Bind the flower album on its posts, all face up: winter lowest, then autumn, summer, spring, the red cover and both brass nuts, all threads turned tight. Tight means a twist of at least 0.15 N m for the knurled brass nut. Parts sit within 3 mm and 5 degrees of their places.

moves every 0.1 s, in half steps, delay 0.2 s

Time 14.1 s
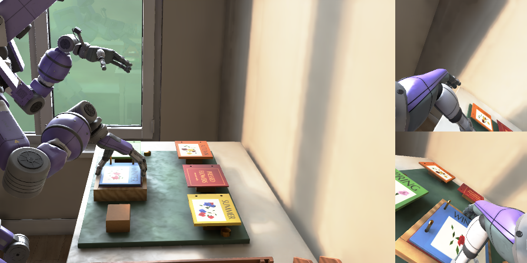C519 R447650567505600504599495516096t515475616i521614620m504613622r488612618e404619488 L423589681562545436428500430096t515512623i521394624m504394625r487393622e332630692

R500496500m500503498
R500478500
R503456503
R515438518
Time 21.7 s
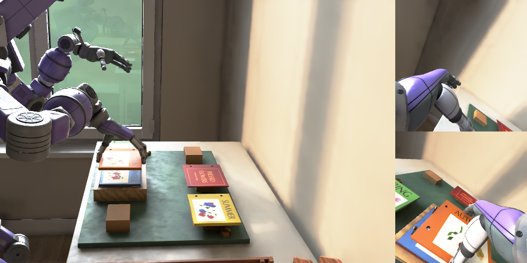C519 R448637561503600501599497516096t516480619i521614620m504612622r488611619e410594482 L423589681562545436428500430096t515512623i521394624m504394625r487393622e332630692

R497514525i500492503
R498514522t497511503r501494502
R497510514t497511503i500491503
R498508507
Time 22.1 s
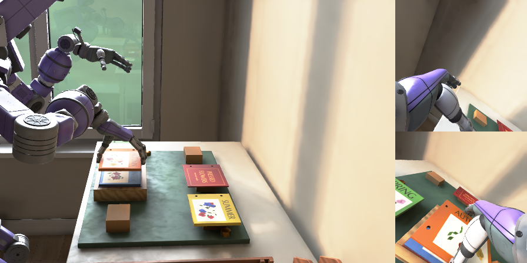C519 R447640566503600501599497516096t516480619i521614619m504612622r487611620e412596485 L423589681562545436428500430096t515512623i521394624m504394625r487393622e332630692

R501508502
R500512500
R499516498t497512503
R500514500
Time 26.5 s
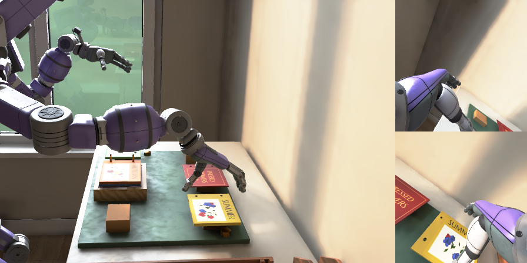C519 R516640520503600500599497516096t515473614i521620615m504621616r487621612e420593493 L423589681562545436428500430096t515512623i521394624m504394625r487393622e332629692

R501560491t500503502i500497502m500497502r500498502
R500548496t500505504i500495504m500495504r500493506
R499530498t500505503i500495504m500495504r500490507
R500514500t500504502i500494504m500495504r500494504
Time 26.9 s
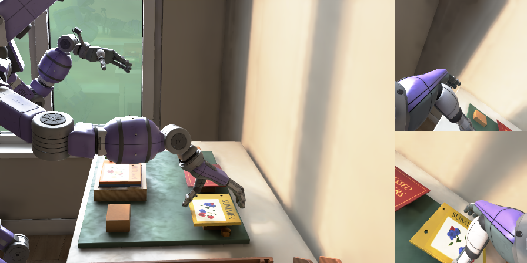C519 R516651518503600500599497514096t515474615i521619616m504620617r487621613e420597494 L423589681562545436428500430096t515512623i521394624m504394625r487393622e332630692

Ri500496502m500494503r500496502
Rt500509503i500492503m500496500
Rt501520506i500485504m500494500r501496501
R498498501t501528507i500482505m500493500r501495502
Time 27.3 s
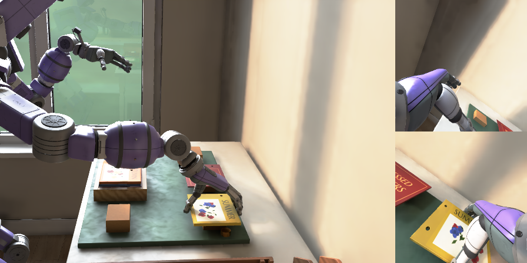C519 R516654518503600500599497514096t515477617i521615619m504613622r487613618e420599494 L423589681562545436428500430096t515512623i521394624m504394625r487393622e332629692

R498482501t501525507m500493501
R500460500t500528506i500481506m500491502
R498432501t499527506r500495502
R488416507t498526506
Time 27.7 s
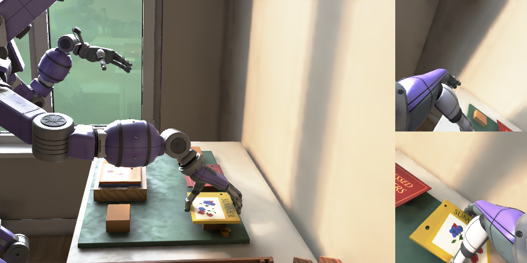C519 R516651518503600500599497514096t516480619i521613620m504612621r488612619e419598494 L424589681562545436428499430096t515512623i521394624m504394625r487393622e332630692

R462430525t498523505i499481506
R438458539t498521505i500483505
R422482549t498519505i500485505m500492502
R414496554t497517504i500486505r500496501
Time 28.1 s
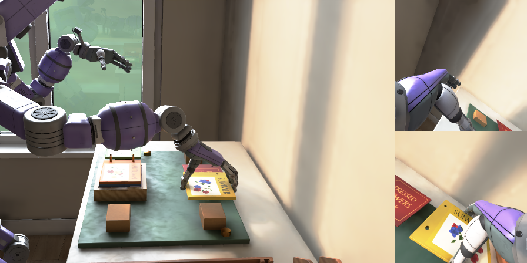C519 R511637522503600500599497514096t516481619i521613620m504612621r487612619e417593489 L424589681562545436428500430096t515512623i521394624m504394625r487393622e332630692

R413504557t497516504m501493502
R411506558t497515504
R413506557t497513504i500487505r500497501
R415504556501500502500t498512503i500488504m500493501
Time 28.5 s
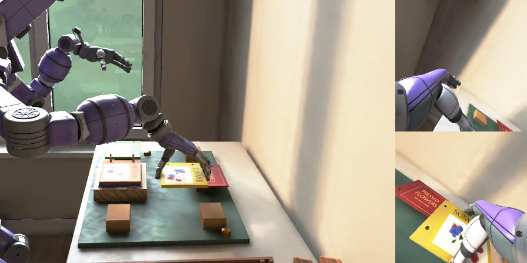C519 R492635533503600500599497514096t516481619i521614620m504612622r487612619e410591481 L423589681562545436428499430096t515512623i521394624m504394625r487393622e332630692

R413504557t498511503m500494501
R412504555t499511503i500490503
R414504554t498509503e503496503
R413504557501500502500t499510503
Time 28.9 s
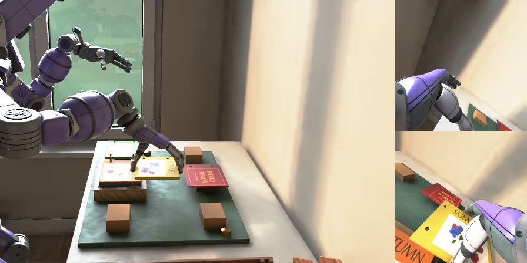C519 R474636545503600500599497513096t515481619i521614620m504612622r487613619e406591478 L423589681562545436428499430096t515512623i521394624m504394625r487393622e332630692

R418504555t499511503i499489504
R419504552t499512503
R438502539
R461502526t498512504m501493502
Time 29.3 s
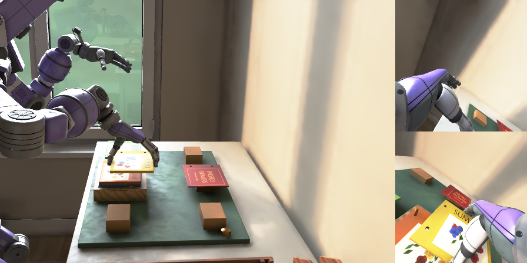C519 R455637556503600500599497513096t515480619i521613620m504612622r487612619e407592479 L423589681562545436428500430096t515512623i521394624m504394625r487393622e332630692

R480502514i500488505
hold
hold
Rt499511503i500490503m500495501r500498501
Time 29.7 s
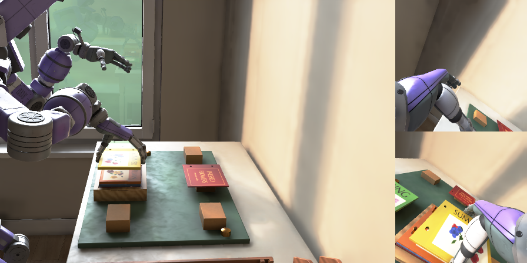C519 R447637561503600500599497513096t515480619i521613620m504612622r487612619e410594482 L423589681562545436428500430096t515512623i521394624m504394625r487393622e332630692

R501500502t499508503i499492503m500496501
R499502509502500499500t499507502i499493502
R498508518504500500500
R498512522504500500500t499506502
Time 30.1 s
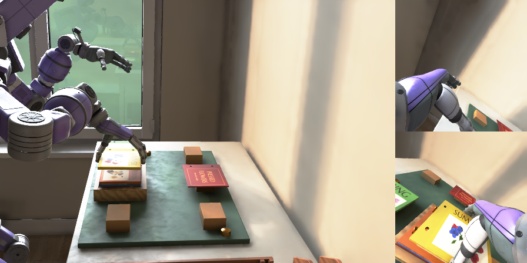C519 R447637561503600501599497513096t515479619i521614620m504612622r487613619e411594482 L423589681562545436428500430096t515512623i521394624m504394625r487393622e332630692

R500514522504498499500t499506502
R499510515504498499500t499508502i500491503m500495501r500497501
R499508509t499509503
R499508503m500494501
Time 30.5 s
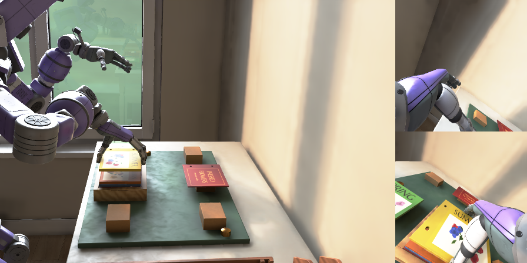C519 R447640566503600504599496514096t515480619i521613620m504612622r487612619e412596485 L424589681562545436428499430096t515512623i521394624m504394625r487393622e332630692

R500510500t499510503i500490504
R500514500t499511503
R500516500
R500512500m500494501
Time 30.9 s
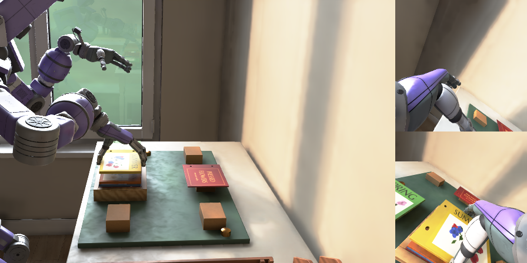C519 R447642567503600504599496514096t515480619i521613620m504612622r487612619e413597485 L423589681562545436428500430096t515512623i521394624m504394625r487393622e332630692

hold
hold
hold
R500498500496500500500
